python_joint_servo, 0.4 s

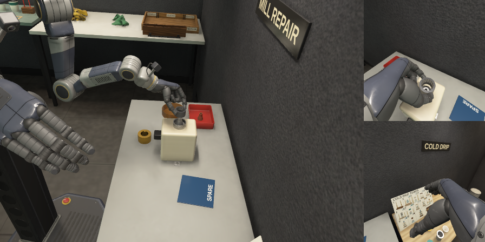R joints 84 60 -42 131 53 -92 65, 426 -358 502, 57 25 -78, 69 -67 28, 96, tips 15 -12 123, 21 106 124, 4 106 125, -13 107 122, -28 104 102. L joints -41 7 33 108 -24 -65 77, 538 170 230, 53 -36 -77, -56 -83 0, 23, tips 15 -20 124, 14 -71 125, 6 -45 63, -10 -43 56, -22 -41 51. Torso joints 703. Base. Camera 632 -660 800, -8 80 -60, 99 15 7
right.servo_j([1.472, 1.053, -0.727, 2.294, 0.923, -1.607, 1.128])
right.gripper.move(0.096)
right.move_thumb(0.015, -0.012, 0.123)
right.move_index(0.021, 0.106, 0.124)
right.move_middle(0.004, 0.106, 0.125)
right.move_ring(-0.013, 0.107, 0.122)
right.move_little(-0.028, 0.104, 0.102)
left.servo_j([-0.721, 0.119, 0.574, 1.878, -0.410, -1.126, 1.345])
left.gripper.move(0.023)
left.move_thumb(0.015, -0.020, 0.124)
left.move_index(0.014, -0.071, 0.125)
left.move_middle(0.006, -0.045, 0.063)
left.move_ring(-0.010, -0.043, 0.056)
left.move_little(-0.022, -0.041, 0.051)
torso.move(0.703)
base.move(0.000, 0.000, 0.000)

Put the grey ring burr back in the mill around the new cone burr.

left.servo_j([-0.723, 0.108, 0.573, 1.860, -0.419, -1.107, 1.370])
left.gripper.move(0.008)
left.move_thumb(0.016, -0.035, 0.121)
left.move_index(0.017, -0.057, 0.122)
left.move_ring(-0.010, -0.044, 0.056)
left.move_little(-0.021, -0.041, 0.051)
